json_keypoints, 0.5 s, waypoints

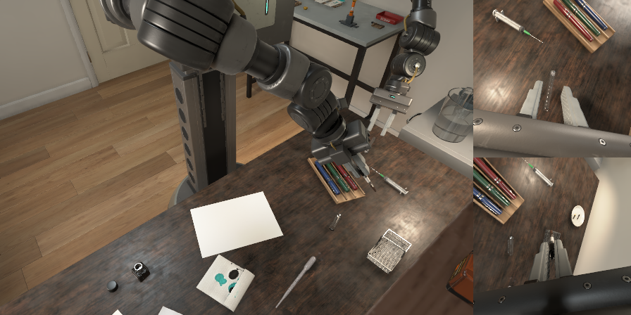R 559 51 183, 42 49 -77, 54 54 64, 9. L 403 339 61, 24 -55 -80, -92 -39 0, 31. Base. Camera 823 -437 707, -60 37 -71, 52 85 0
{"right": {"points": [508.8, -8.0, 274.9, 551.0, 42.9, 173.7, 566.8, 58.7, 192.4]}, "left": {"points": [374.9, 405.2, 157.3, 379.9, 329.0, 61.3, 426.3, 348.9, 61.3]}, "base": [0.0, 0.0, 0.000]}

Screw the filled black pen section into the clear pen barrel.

{"right": {"points": [512.9, -6.6, 274.3, 557.7, 45.7, 175.6, 567.4, 57.6, 188.3]}, "left": {"points": [373.8, 405.0, 157.4, 379.0, 328.9, 61.4, 425.4, 348.9, 61.4]}}
